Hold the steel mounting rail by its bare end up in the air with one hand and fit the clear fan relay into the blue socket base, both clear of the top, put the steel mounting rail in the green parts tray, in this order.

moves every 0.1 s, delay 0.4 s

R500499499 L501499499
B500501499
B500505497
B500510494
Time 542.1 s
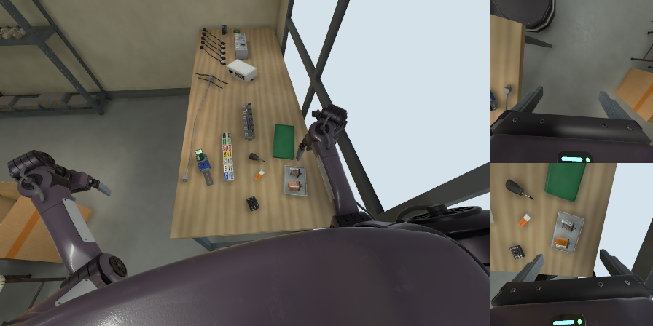C558 R570658356500600500597500524110e569620272 L361659312500600500403500476110e422617245

B500515491
B500519488
B501524485
B501528482
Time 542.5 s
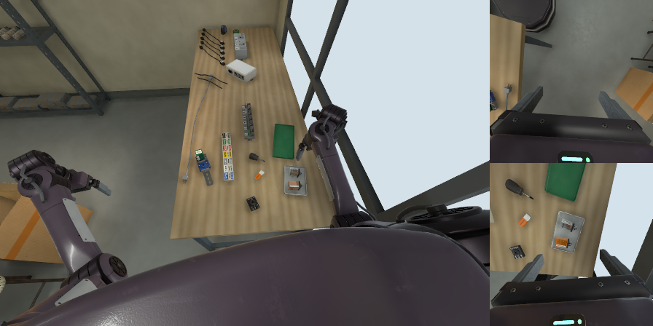C558 R569658356500600500597500525110e568620272 L361658312500600500403500476110e422617245

L499500499 B501533479
B501537477
B501541474
R499499498 B501544472
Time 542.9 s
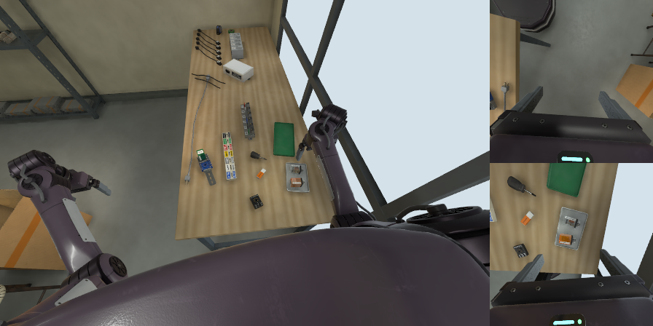C558 R569658356500600500597500525110e568620272 L361658312500600500403500476110e422617246

B502547470
B502551468
B502554466
B502556464
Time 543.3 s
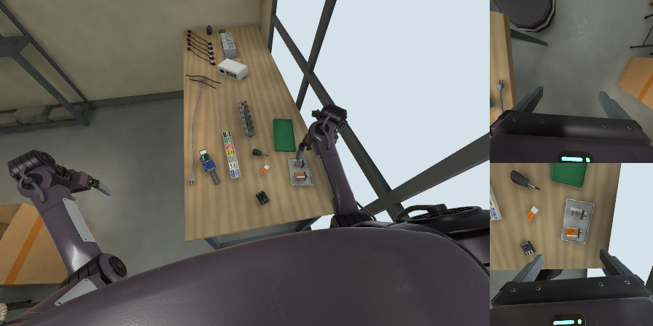C558 R570658356500600500597500524110e570620273 L361658312500600500403500476110e424617245

B502559463
B502561462
B503562460
B503564459
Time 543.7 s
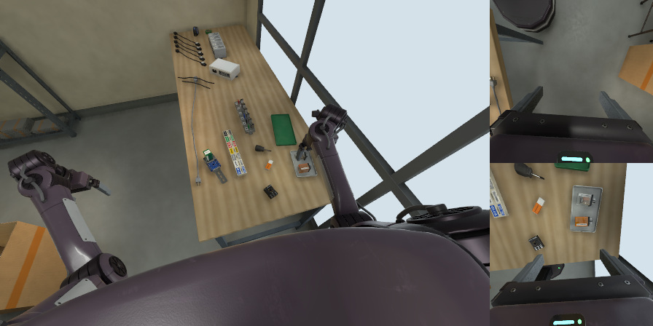C558 R570658356500600500597500524110e571620273 L361658312500600500403500476110e424617245

B503565459
B503565459
B503566458
B503566458
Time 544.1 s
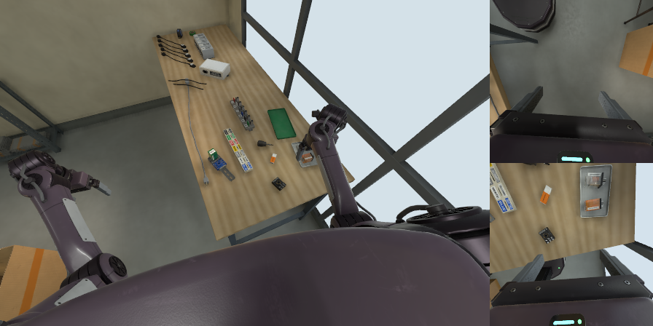C558 R570658357500600500597500524110e569620272 L361658312500600500403500476110e422617246

B503565459
B502564459
B502563460
B503562461
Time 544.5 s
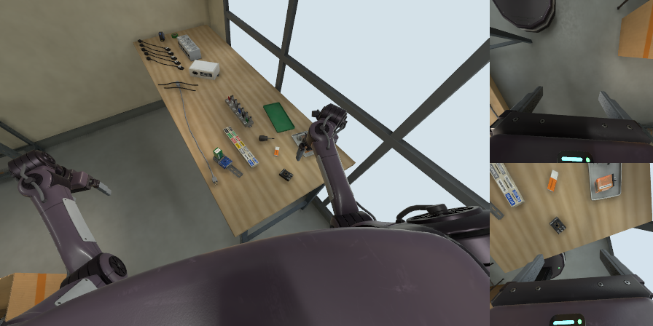C558 R570658357500600500597500524110e571620274 L361659312500600500403500476110e425617245

B503560462
B502558463
B502556465
B502554466
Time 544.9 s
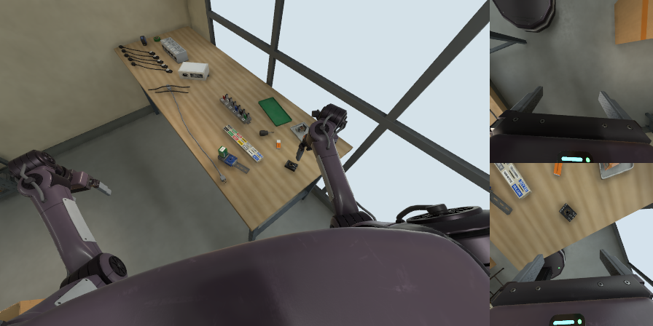C558 R570658357500600500597500524110e571620274 L361659312500600500403500476110e425617246

B502550468
B502546470
B501543473
B501540475
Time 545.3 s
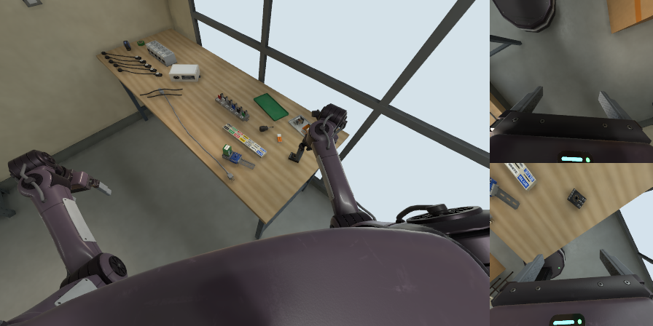C558 R570658357500600500597500524110e571620274 L361659312500600500403500476110e425617245

B501536477
B501531480
B500527483
B500522486
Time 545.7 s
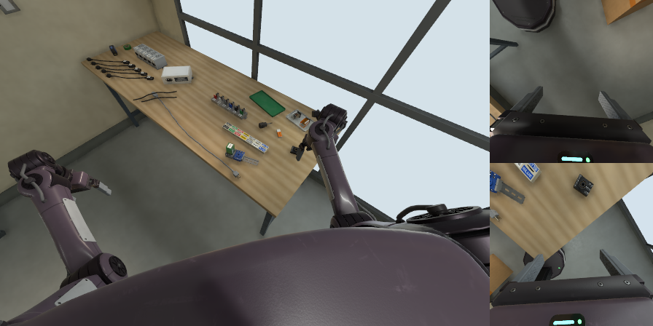C558 R570658356500600500597500524110e571620273 L361659312500600500403500476110e424617245

B500518489
B500513492
B500509494
hold
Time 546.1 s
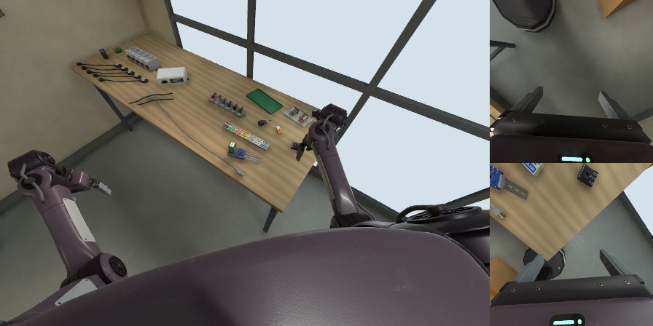C558 R570658356500600500597500524110e570620272 L361659312500600500403500476110e424617245

B502501499
B506501500
B511502499
B516504499
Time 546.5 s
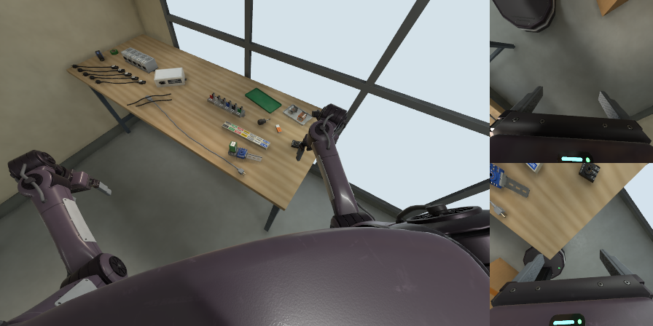C558 R570658356500600500597500524110e569620272 L361659312500600500403500476110e423617246

B520505499
B525506498
B529507497
B533508497
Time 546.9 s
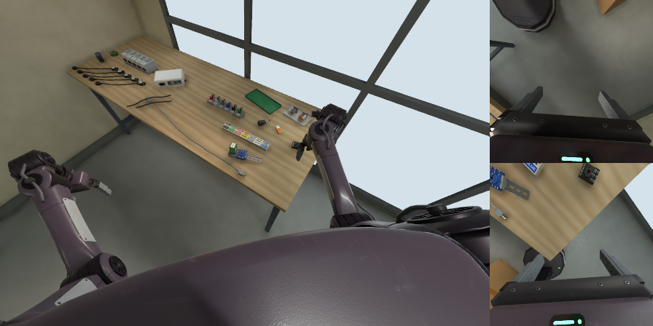C558 R569658357500600500597500524110e568620272 L361658312500600500403500476110e422617246

B536508497
B539509497
B542510497
B545511497
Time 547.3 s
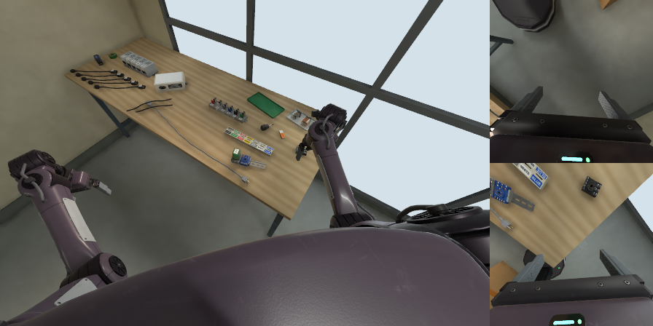C558 R570658357500600500597500525110e569620271 L361659312500600500403500476110e423617244

B548511497
B549511496
B550511496
B551512496
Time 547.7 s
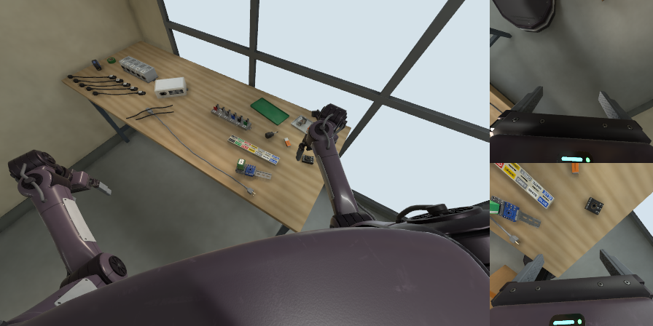C558 R570658357500600500597500524110e570620270 L361658312500600500403500476110e423617244

B551512496
B551512496
B551512496
B550512496
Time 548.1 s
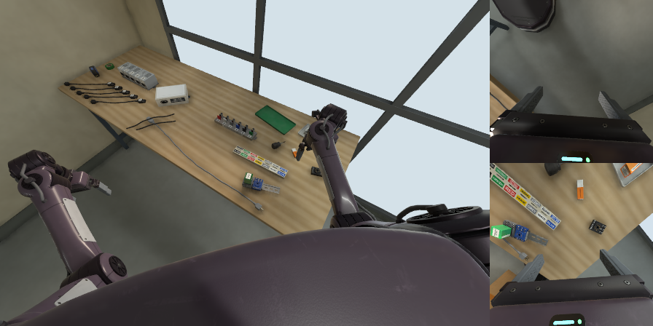C558 R570658356500600500597500525110e570620269 L361659312500600500403500476110e423617243

B549511496
B547511496
B544510497
B542510497
